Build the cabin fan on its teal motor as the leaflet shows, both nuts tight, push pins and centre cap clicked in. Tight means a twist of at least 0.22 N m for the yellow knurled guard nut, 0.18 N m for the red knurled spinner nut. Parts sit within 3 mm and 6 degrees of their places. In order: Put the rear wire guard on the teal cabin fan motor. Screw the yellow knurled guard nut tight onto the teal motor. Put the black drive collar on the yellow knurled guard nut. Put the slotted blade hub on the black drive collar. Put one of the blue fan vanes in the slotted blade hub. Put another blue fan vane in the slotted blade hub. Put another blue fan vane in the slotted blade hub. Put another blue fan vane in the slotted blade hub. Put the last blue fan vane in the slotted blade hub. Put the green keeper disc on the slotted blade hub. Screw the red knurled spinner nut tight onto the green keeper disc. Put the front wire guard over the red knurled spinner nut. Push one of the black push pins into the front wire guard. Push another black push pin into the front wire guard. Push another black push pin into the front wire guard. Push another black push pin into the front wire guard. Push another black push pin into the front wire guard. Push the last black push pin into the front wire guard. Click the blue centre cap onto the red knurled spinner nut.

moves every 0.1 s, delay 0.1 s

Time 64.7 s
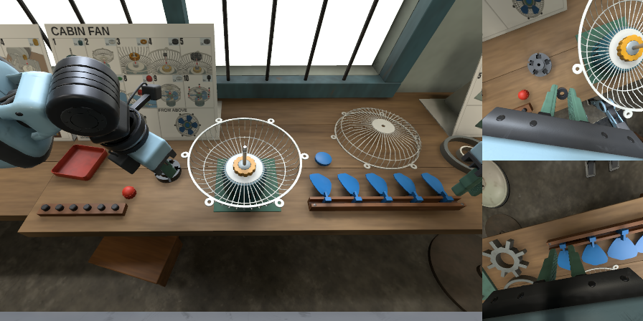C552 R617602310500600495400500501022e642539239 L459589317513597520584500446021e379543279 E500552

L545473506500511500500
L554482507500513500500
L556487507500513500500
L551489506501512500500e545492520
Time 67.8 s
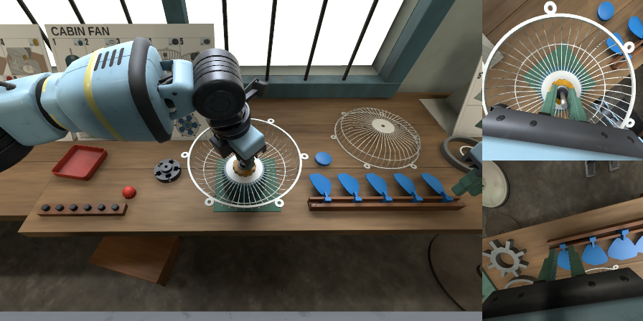C552 R617602310500600495400500501022e642539239 L500595325519597515564500423021e415545298 E500552

hold
L500501500500500501521
Le500497500
L500500500500500500500
hold
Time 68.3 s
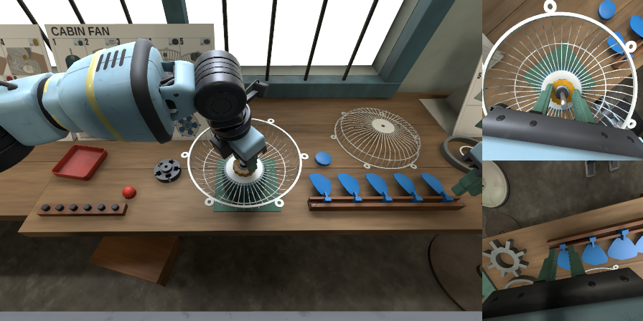C552 R617602310500600496400500501022e642539239 L500595325518597515564500423042e415545298 E500552

hold
L500500500
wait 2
L498492499
L497483498
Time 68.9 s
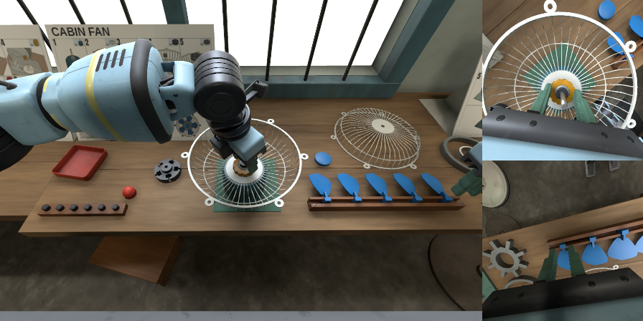C552 R617602310500600495400500501022e642539239 L499594325518597515564500423042e415544298 E500552

L496476497
L495473497500499500500
L488470500499494501500
L479473503498488502500
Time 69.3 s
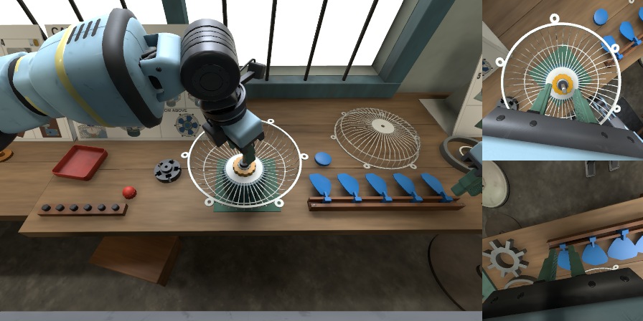C552 R617602310500600495400500501022e642539239 L497584324518597516565500424042e413540298 E500552

L467484508496479503500e482486494
L456497512494471503500e478491492
L446506515493464503500
L442512515492461503500
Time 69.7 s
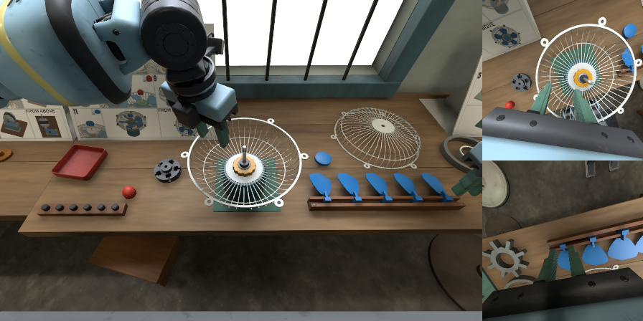C552 R617602310500600496400500501022e642539239 L481578328509599514588499453042e406535296 E500552

L443519514492461503500
L449525513493465503500
L458536511494471502500e480514489
L469544508495478500500e485517491
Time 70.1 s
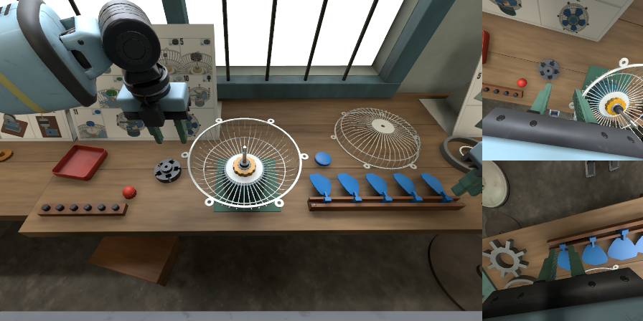C552 R617602310500600495400500501022e642539239 L457588334500600505600500507042e394539290 E500552

L479538505497485500500
L486527503498491500500
L494514502499496500500
hold
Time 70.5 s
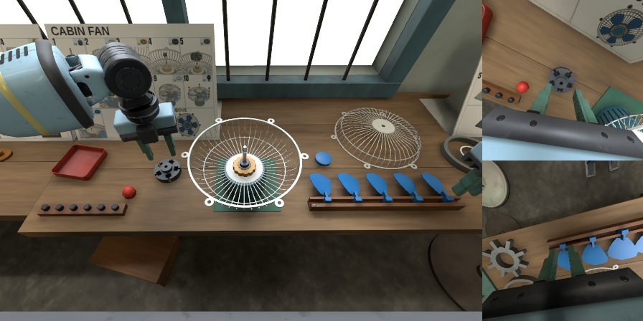C552 R617602310500600495400500501022e642539239 L448603336500600500596500527042e389545287 E500552

hold
hold
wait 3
L500509498500499500500
L500518496500498500500
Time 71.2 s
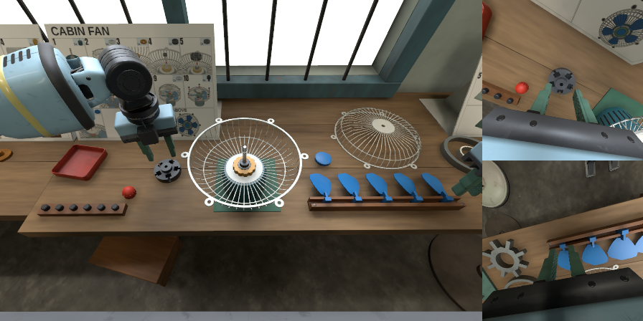C552 R617602310500600495400500501022e642539239 L449603336500600500596500528042e389546287 E500552

L499520497500498500500
L499517498
L500515499
L500512500
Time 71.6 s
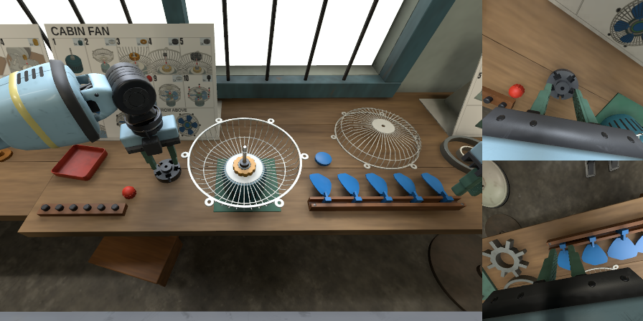C552 R617602310500600495400500501022e642539239 L448611335500600500595500530042e389550286 E500552

L500508500
hold
hold
hold
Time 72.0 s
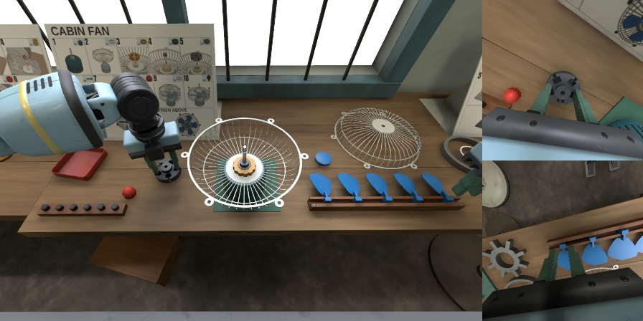C552 R617602310500600495400500501022e642539239 L448614334500600500595500530042e389551286 E500552

hold
L500500500500500500460
L500500500500500500460
L500500500500500500465
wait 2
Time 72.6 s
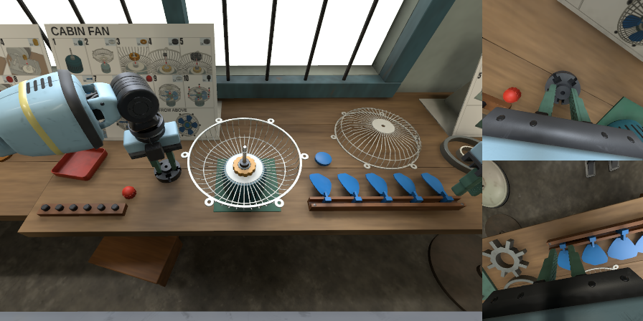C552 R617602310500600495400500501022e642539239 L448614334500600500595500530026e389551286 E500552

hold
L500491500
L500482500
L501476500e499487501
L502471499500502500500e499484501
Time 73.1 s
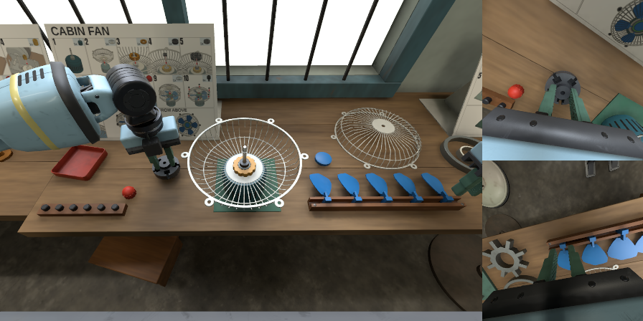C552 R617602310500600495400500501022e642539239 L449608334500600500595500530026e389548287 E500552

L506459498500506500500e502480503
L512449496500511500500e506476505
L518447493500516500500e509475506
L524452490500522501500
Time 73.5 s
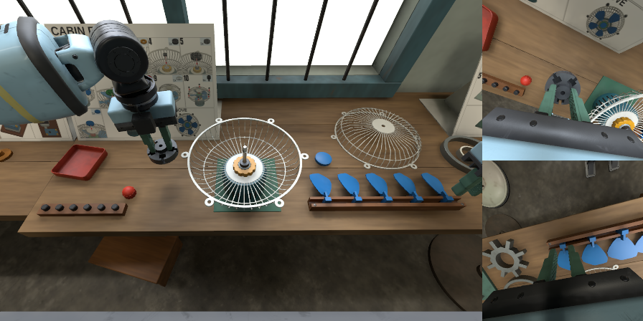C552 R617602310500600495400500501022e642539239 L452590333500600500598500518026e390541288 E500552

L534464487500531501500
L544474484500539500500
L550482482499544500500e534491515
L551487481499545500500e537491514
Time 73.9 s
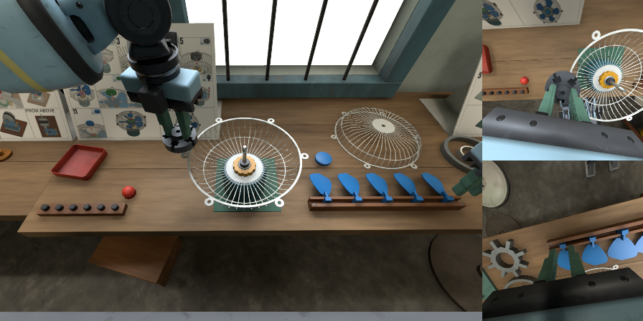C552 R617601310500600495400500501022e642539239 L469575327500600500594501467026e399533292 E500552

L548491482500542500500e537493512
L539494485500535499500
L526501490500524499500
L514505495500513499500
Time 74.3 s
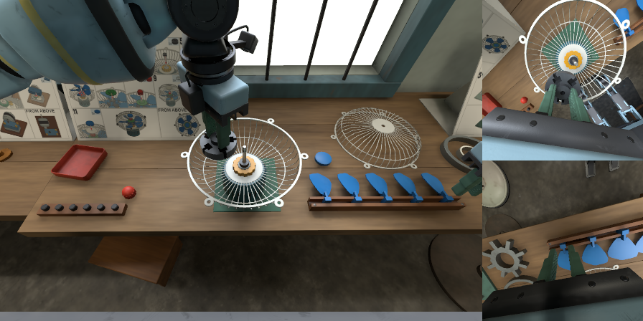C552 R617602310500600495400500501022e642539239 L488572320499600500560500420026e415531298 E500552

L505505498
hold
L500500500500500500500
hold
hold
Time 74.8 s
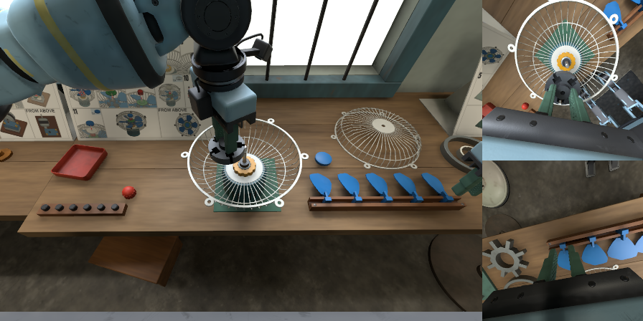C552 R617602310500600495400500501022e642539239 L490573319500600500554500416026e418532299 E500552

hold
hold
L507501505
L514502509
L517503510
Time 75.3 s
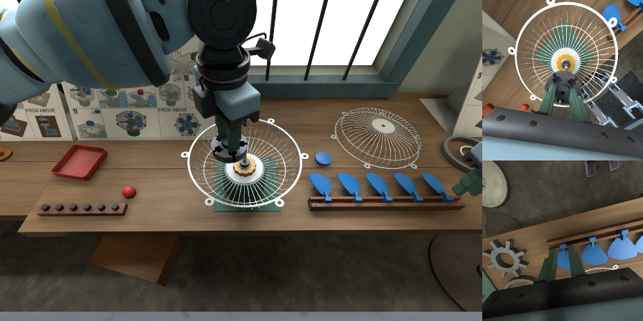C552 R617601310500600496400500501022e642539239 L493574320500600500554500416026e419532299 E500552

L516503510
L511504507
L507505504
L503506502
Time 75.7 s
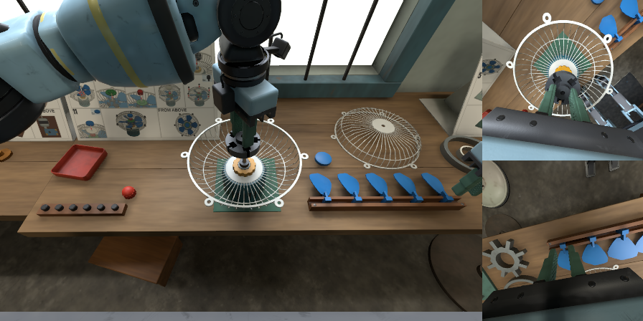C552 R617602310500600495400500501022e642539239 L498575324500600500554500416026e426533300 E500552

L501506501
L500504500
hold
hold
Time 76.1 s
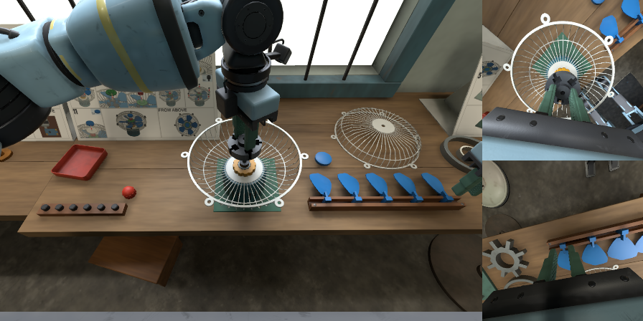C552 R617602310500600495400500501022e642539239 L499577324500600500554500416026e427534300 E500552

hold
L500509500
L500519500e498506500
L500522500
L500519500
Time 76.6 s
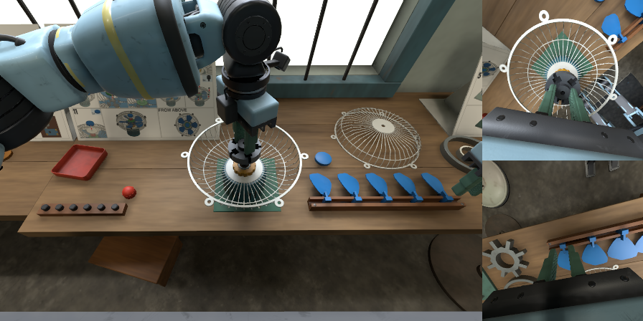C552 R617602310500600496400500501022e642539239 L499583324500600500554500416026e427537300 E500552

L500515500
L500510500
hold
hold
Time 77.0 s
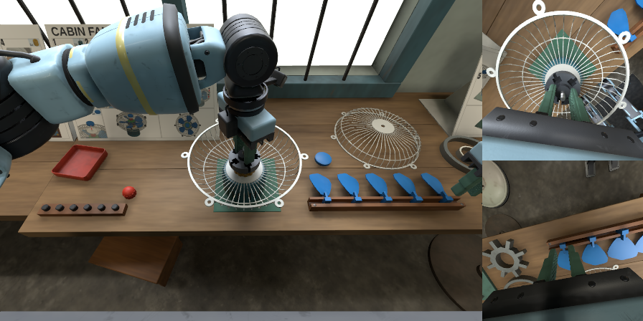C552 R617602310500600495400500501022e642539239 L499589324500600500554500416026e426539300 E500552

L500501500500500500518
hold
hold
hold
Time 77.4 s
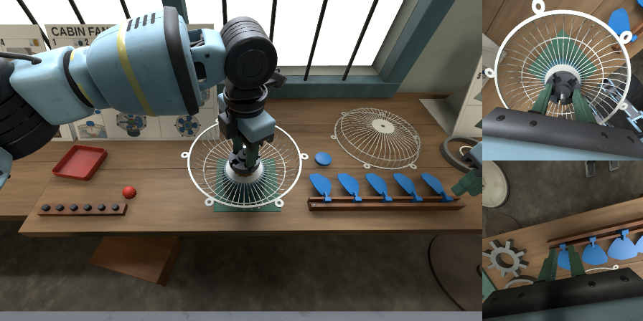C552 R617602310500600495400500501022e642539239 L499589324500600500554500416044e426540300 E500552

hold
hold
R501509503500499500504 L500491500
R501517506 L499482500
R501519505 L498478501
